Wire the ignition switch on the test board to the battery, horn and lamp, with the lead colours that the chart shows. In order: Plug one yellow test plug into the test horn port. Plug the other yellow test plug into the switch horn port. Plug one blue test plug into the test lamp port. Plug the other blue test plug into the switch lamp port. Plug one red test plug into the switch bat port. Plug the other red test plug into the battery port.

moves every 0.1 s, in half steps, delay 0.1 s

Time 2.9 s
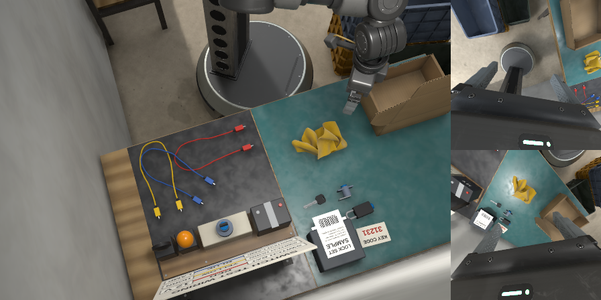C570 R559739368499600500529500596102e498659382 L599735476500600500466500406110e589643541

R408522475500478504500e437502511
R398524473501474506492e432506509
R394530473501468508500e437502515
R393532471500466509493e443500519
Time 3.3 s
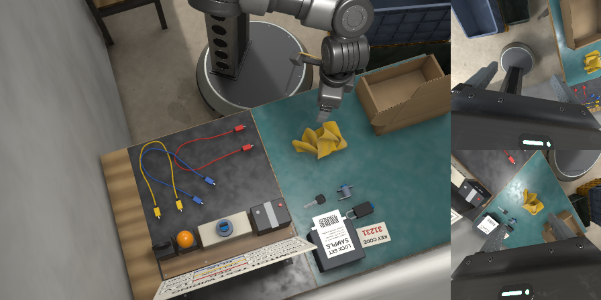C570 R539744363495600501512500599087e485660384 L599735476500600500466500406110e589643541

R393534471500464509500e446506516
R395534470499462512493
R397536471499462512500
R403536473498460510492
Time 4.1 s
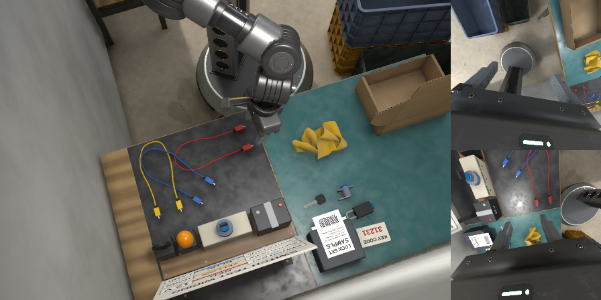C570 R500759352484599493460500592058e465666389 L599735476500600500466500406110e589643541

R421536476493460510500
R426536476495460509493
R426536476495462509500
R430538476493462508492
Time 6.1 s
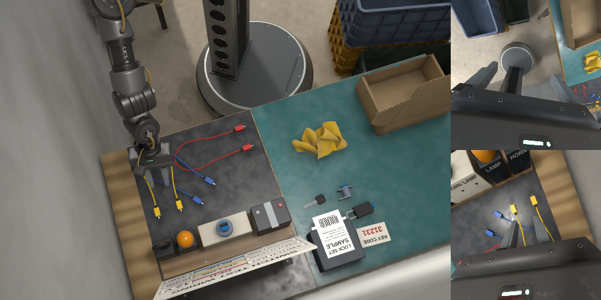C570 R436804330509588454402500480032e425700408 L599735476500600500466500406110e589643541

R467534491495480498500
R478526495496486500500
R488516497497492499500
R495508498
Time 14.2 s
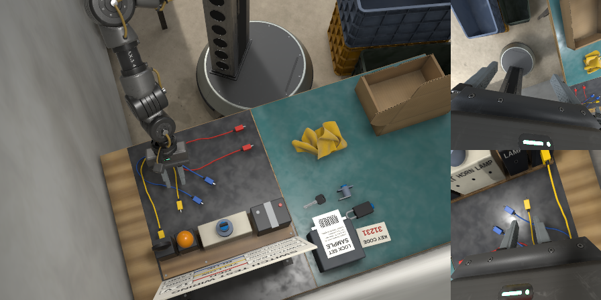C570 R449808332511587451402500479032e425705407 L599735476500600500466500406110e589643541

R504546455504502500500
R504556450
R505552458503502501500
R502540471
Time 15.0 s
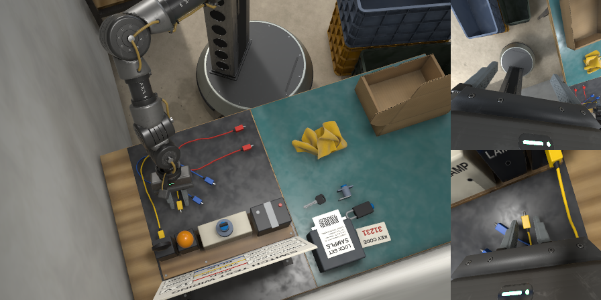C570 R450823320510588453402500480032e431717394 L599735476500600500466500406110e589643541

hold
R500500500500500500468
hold
hold
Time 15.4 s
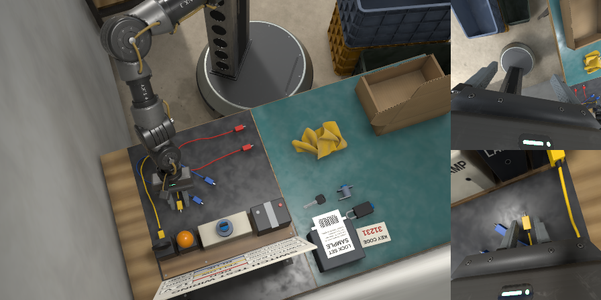C570 R450824320510588453402500480029e431717394 L599735476500600500466500406110e589643541

R500498500
hold
hold
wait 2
R504484500
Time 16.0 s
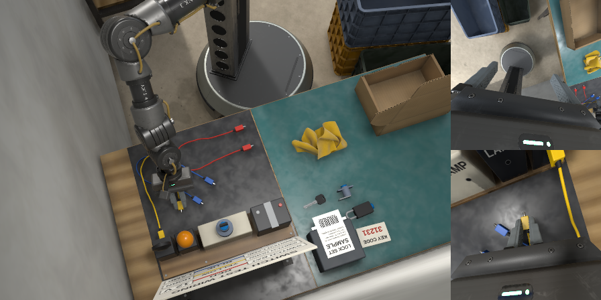C570 R450823320510588453402500480014e431717394 L599735476500600500466500406110e589643541

R515468500e495484509
R533456501498496501500e497476508
R555454500497494499500
R577458496496490500500
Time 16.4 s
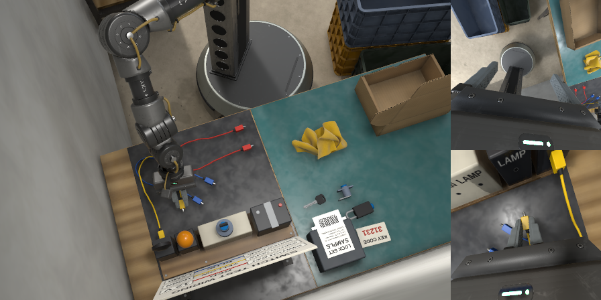C570 R455817320510588453402500479014e431712395 L599735476500600500466500406110e589643541

R592470494495488498500
R591484492495488498500
R576496493497492499500
R555502491497494499500
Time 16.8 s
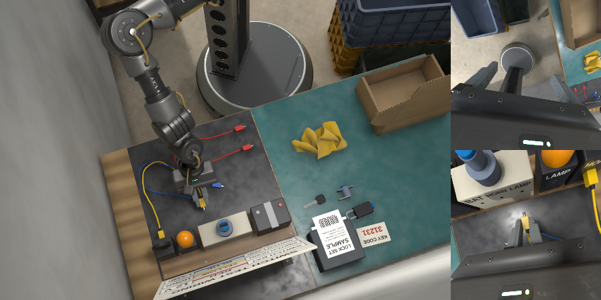C570 R472812319514586451404500472014e435711391 L599735476500600500466500406110e589643541

R536504493499496498500
R521504493
R508502494
hold
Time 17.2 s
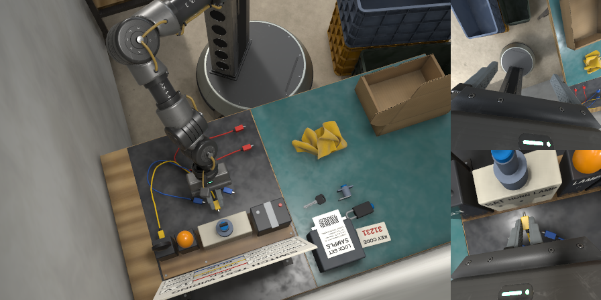C570 R479813317516586451405500469014e438712388 L599735476500600500466500406110e589643541

hold
hold
R503500492
R507500482e507512490
R508500479
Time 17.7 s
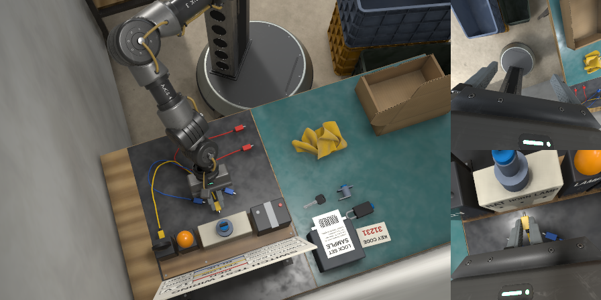C570 R479813316516586451405500469014e438713387 L599735476500600500466500406110e589643541

R507498482
R504498485
R504498485
R504500485
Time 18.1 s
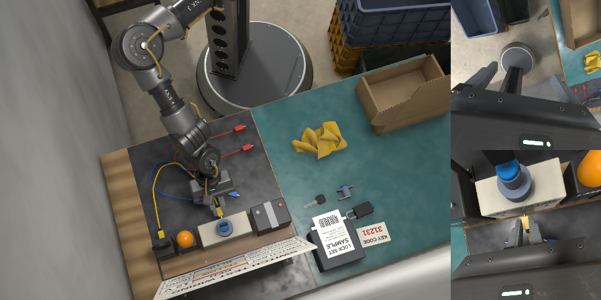C570 R480813312516586451405500470014e440714385 L599735476500600500466500406110e589643541

R507498482
R507498482
R508500479
hold
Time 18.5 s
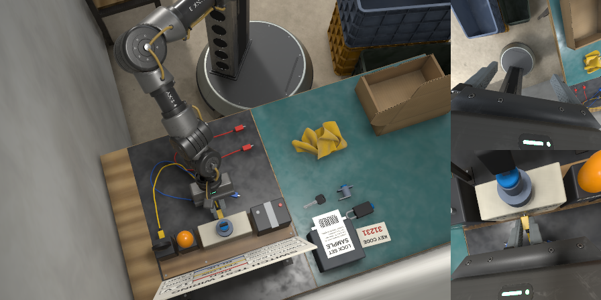C570 R480813311516587453405500469014e442714383 L598735477500600500466500406110e589643541

hold
R503500497
R500498504
hold
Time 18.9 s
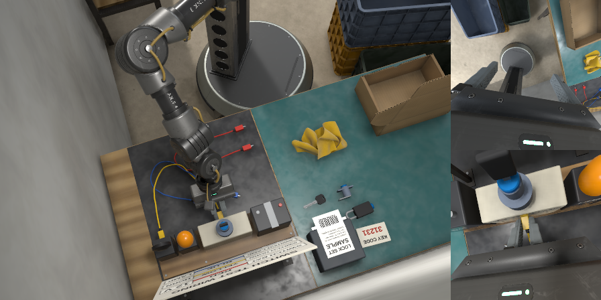C570 R481813310516586452405500469014e441714384 L599735476500600500466500406110e589643541

hold
hold
hold
hold
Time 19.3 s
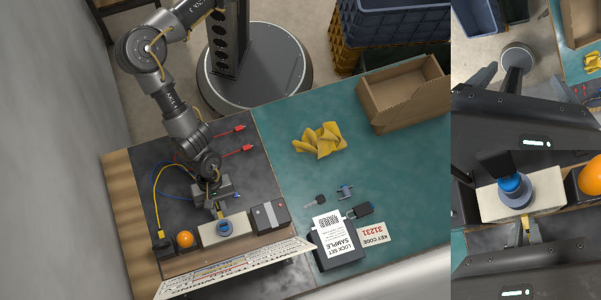C570 R481813310516586451405500470014e441714384 L599735476500600500466500406110e589643541

R502498504500500500518
hold
hold
R499500503
R495492504500498500500
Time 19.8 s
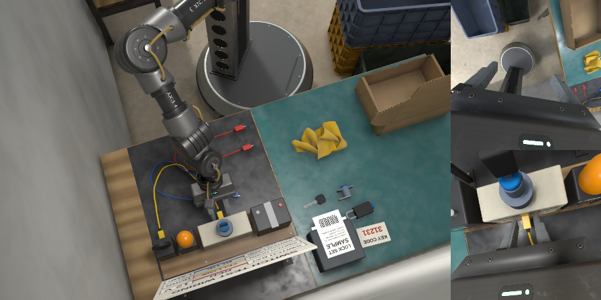C570 R481813310516586451405500470032e441714384 L599735476500600500466500406110e589643541

R491478510500496500500
R483466521500490500500
R474462529500482500500
R463466534500472500500
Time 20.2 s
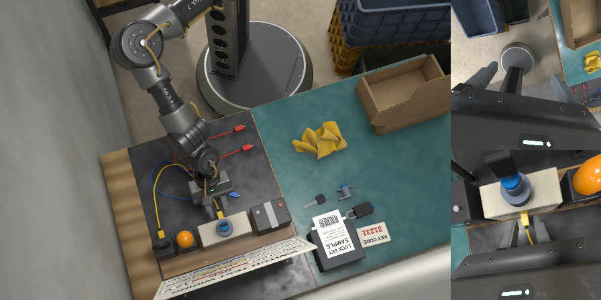C570 R479808313518586452406500465032e437709389 L599735476500600500466500406110e589643541

R455474536500464500500e465476549
R451484537502460499500e469482544
R449492538502460499500e475486537
R447498539500460500500e481488530
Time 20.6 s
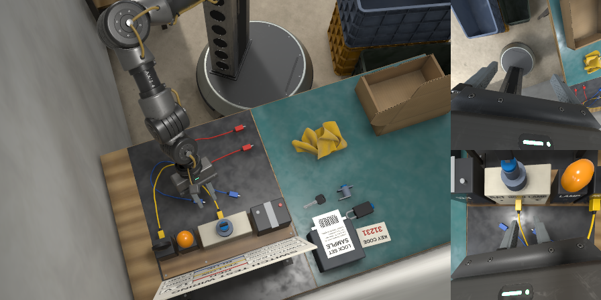C570 R470803320529586458418500443032e431705397 L599735476500600500466500406110e589643541

R448504541501460502500e485494524
R449510538503464501500e491496515
R456514533502468499500
R464516527500476500500
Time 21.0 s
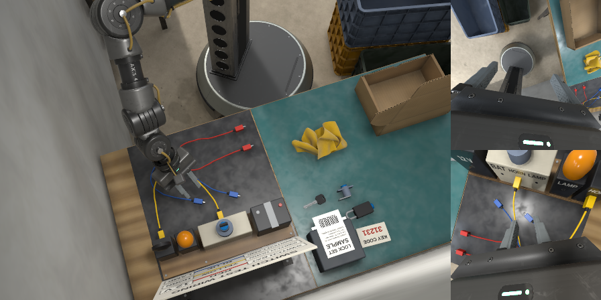C570 R459805328538586468436500424032e429704401 L599735476500600500466500406110e589643541

R472516521500482500500
R482514514500488500500
R490510507
R495504504
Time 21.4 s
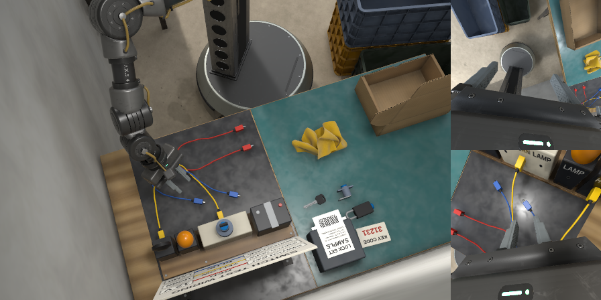C570 R454808332542586472445500416032e428706401 L599735476500600500466500406110e589643541

R498500501
hold
hold
R507508492500492500500
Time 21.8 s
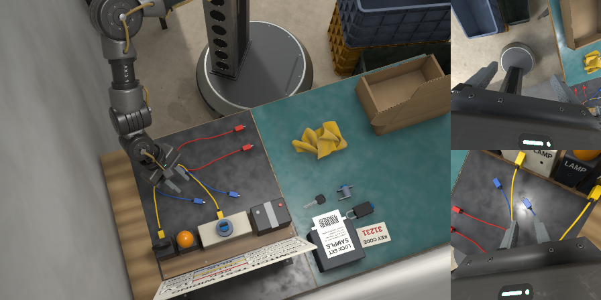C570 R454808332542586472445500416032e428706401 L599735476500600500466500406110e589643541

R514516483500484500500
R519520478500476500500
R519522478501470502500
R520522480501468502500
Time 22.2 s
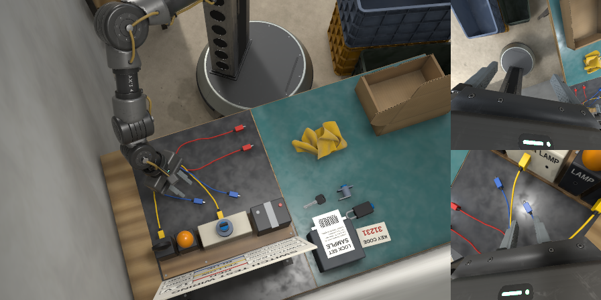C570 R457812328546587479459500409032e433709394 L599735476500600500466500406110e589643541

R519524485500468500500
R521528484500468500500
R521534484500472500500
R522536486500482500500
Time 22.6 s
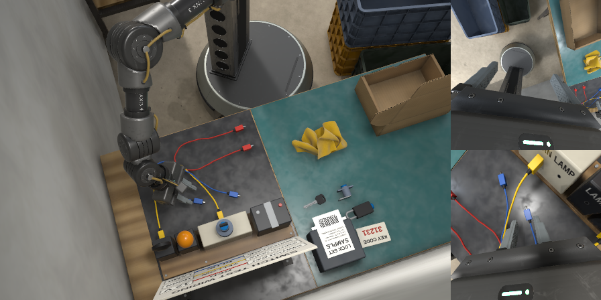C570 R461817325549587490480500402032e440715385 L599735476500600500466500406110e589643541

R517532490
R513524494
R508516499
hold
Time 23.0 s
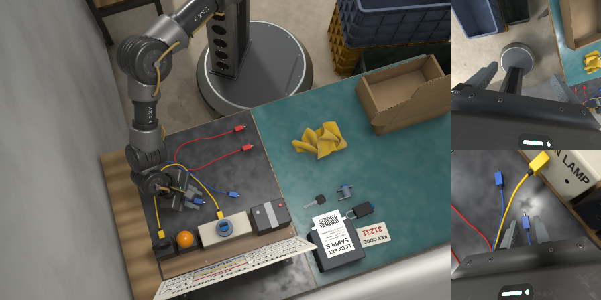C570 R464823323549586492483500402032e443720382 L599735476500600500466500406110e589643541

R500502500
hold
R500500500500500500468
hold
R501500502
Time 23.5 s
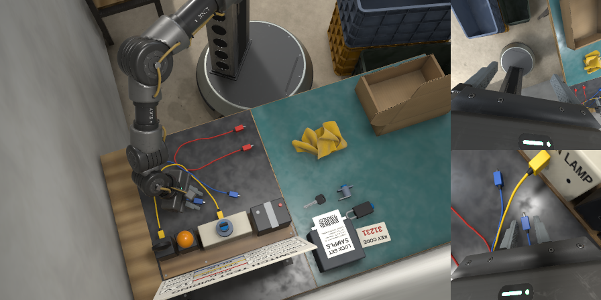C570 R464823323549587492482500402023e443720382 L599735476500600500466500406110e589643541

hold
hold
hold
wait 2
R498484496500502500500
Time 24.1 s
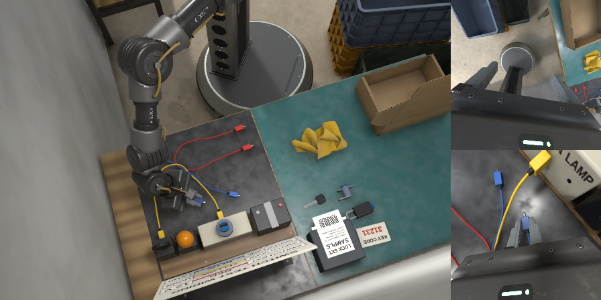C570 R464823323549587492482500402014e443720382 L599735476500600500466500406110e589643541

R496470495500506500500
R492464493500514500500
R491468491500524500500
R490472487500532500500
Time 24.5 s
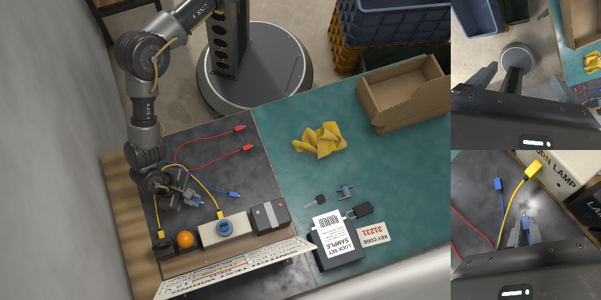C570 R463817321548587487473500404014e441716384 L599735476500600500466500406110e589643541

R487476486499538498500
R485482485499540498500e472498530
R486486484499538498500
R486488484498538501500
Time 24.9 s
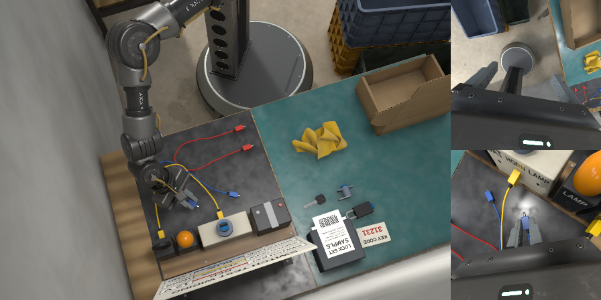C570 R460814318544586474448501414014e435714390 L599735476500600500466500406110e589643541

R486490484498540501500
R485492485500540500500
R485494485499540498500
R486496484497538499500
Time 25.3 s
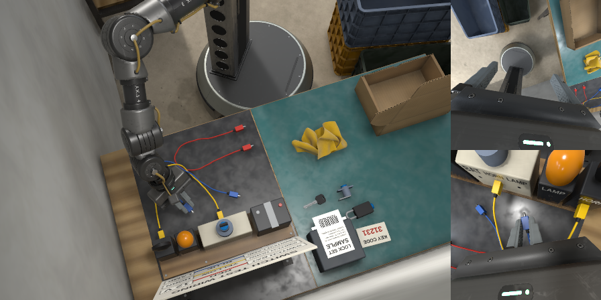C570 R457812315535586463427500432014e432714393 L599735476500600500466500406110e589643541

R486496484498538501500
R484498483500540500500
R486500482500540500500
R489502485498534501500e495514504
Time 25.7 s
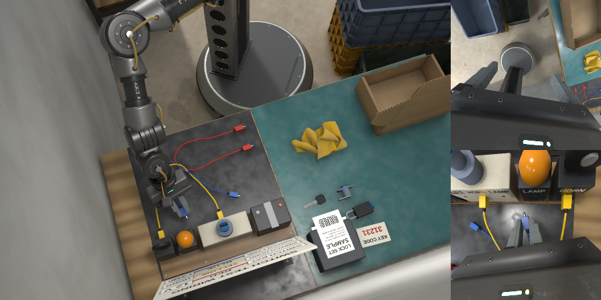C570 R454812312524586454411500454014e431715395 L599735476500600500466500406110e589643541

R492502488498528501500
R492502488500520500500
R495502489500512500500
R499502492500506500500
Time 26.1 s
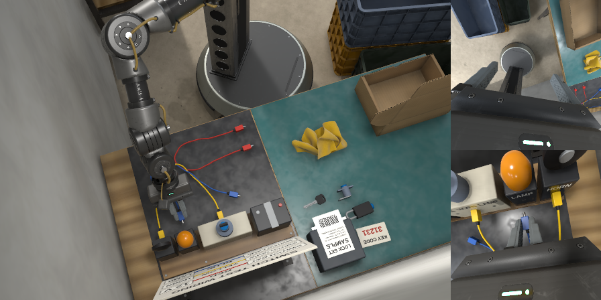C570 R453812309516585451405500468014e431717394 L599735476500600500466500406110e589643541

R500504496
hold
hold
hold
R502498490504500500500
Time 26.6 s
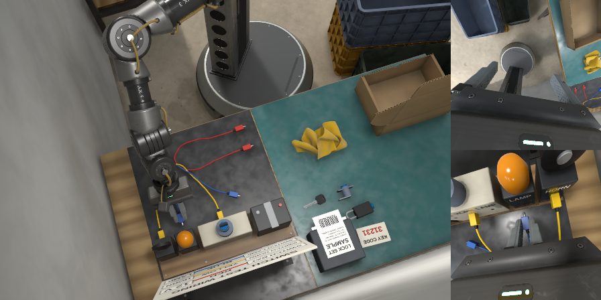C570 R453813308516585450405500469014e432718394 L599735476500600500466500406110e589643541

R505498482508500503500
R507500477
R507500482
R506500484
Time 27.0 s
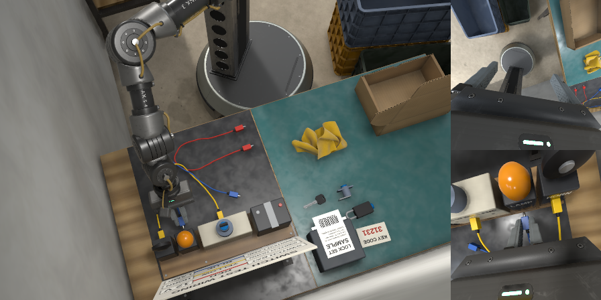C570 R454813305515587454405500469014e436717389 L599735476500600500466500406110e589643541

R504498485
R504500485
R507502482
R509502481
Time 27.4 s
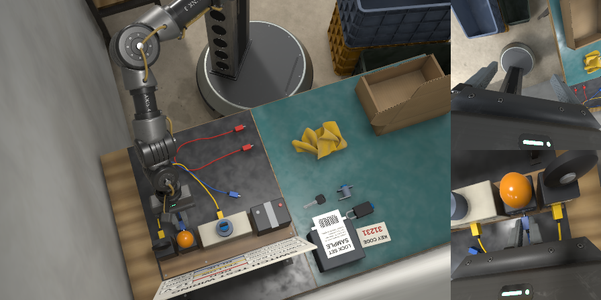C570 R454812303515588454405500469014e437718387 L598735477500600500466500406110e589643541

R508502479
hold
hold
R503502497
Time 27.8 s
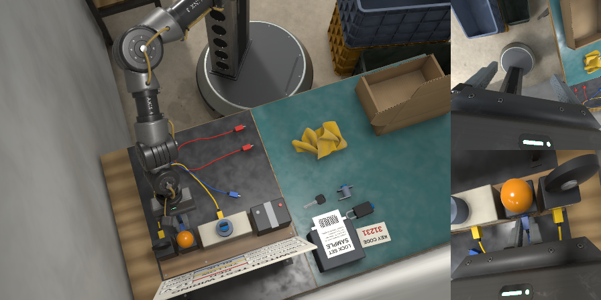C570 R455812301514588455405500469014e439718386 L599735477500600500466500406110e589643541

R500502504
hold
hold
hold
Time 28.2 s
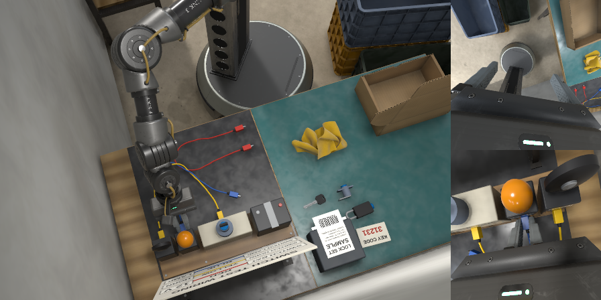C570 R455813301515587453405499470014e438718387 L599735476500600500466500406110e589643541

R502502504502500499518
hold
hold
hold
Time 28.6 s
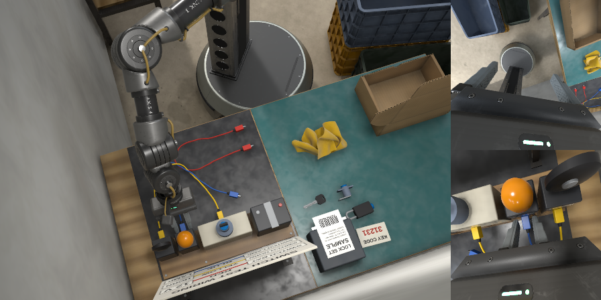C570 R455813301515587453405500470032e438718387 L599735476500600500466500406110e589643541

hold
hold
R501492506500498500500
R501478513
R506468519500492500500
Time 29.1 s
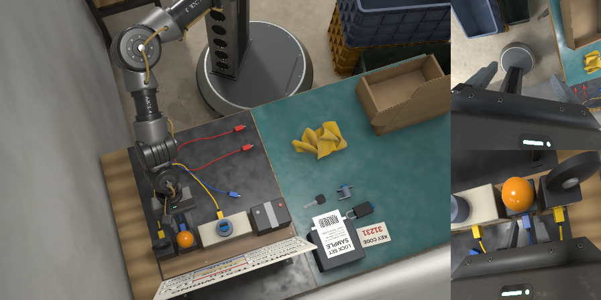C570 R455811303515587454405500469032e437717388 L599735476500600500466500406110e589643541

R513468525500482500500
R519472529500474500500
R524478533500468500500
R528482533499464498500e487486519
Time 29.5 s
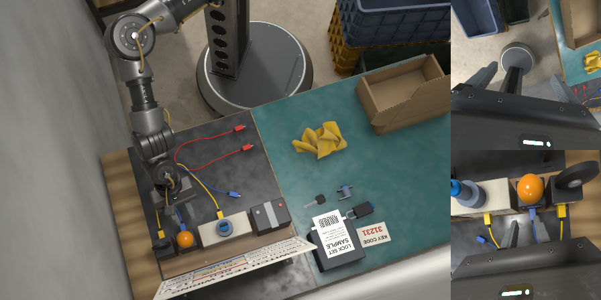C570 R458806308522587457411500454032e434711391 L599735476500600500466500406110e589643541

R529486535499462498500
R531490534499464498500
R532494536500464500500
R532496536500464500500
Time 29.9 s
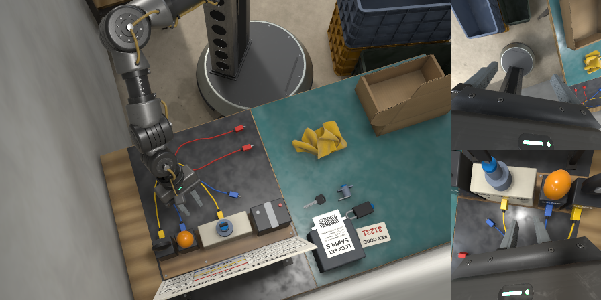C570 R464803315533587463426500433032e433708394 L599735476500600500466500406110e589643541

R531498534500464500500
R531500534501464497500
R532504536501462497500
R532506538499462498500
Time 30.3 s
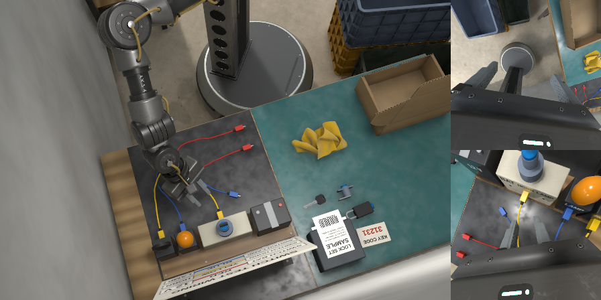C570 R470803322542587473445500416032e434706394 L599735476500600500466500406110e589643541

R532508538500464500500
R530512537500466500500
R525514532500472500500
R519514527500478500500
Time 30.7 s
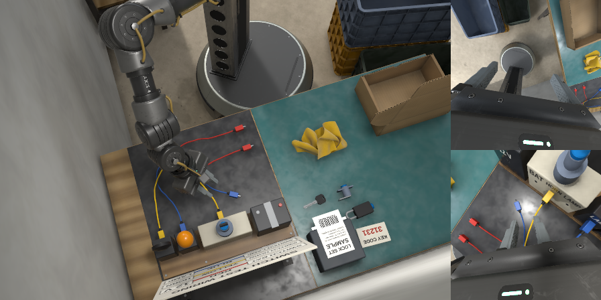C570 R476806330547587483466500406032e435704392 L599735476500600500466500406110e589643541

R516512521502484499500
R511508515502488499500
R506506508
R502502504e494508505
